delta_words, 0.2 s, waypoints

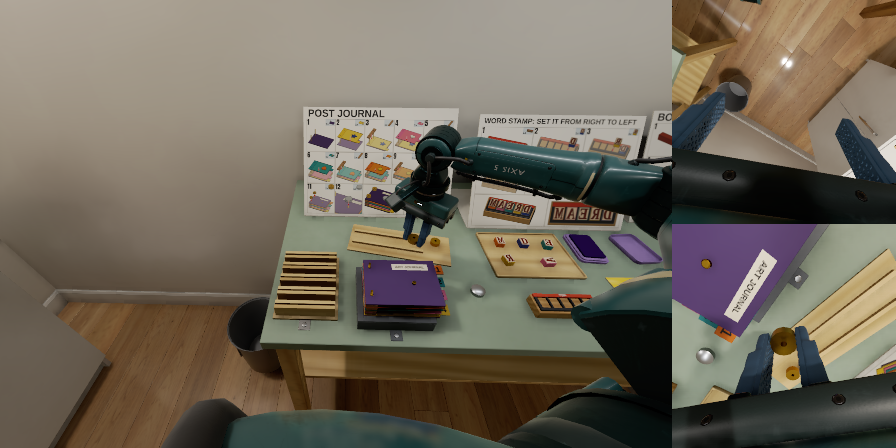R 169 429 435, 0 100 1, -74 -1 67, 23. L -414 128 64, 0 100 0, -93 0 -37, 110. Base. Head -22 42. Camera 543, 0 67 74, 100 0 0

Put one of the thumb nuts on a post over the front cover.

R left 12 up 6 near 5 ccw 10 close 23 L right 0 B500500500 E501500
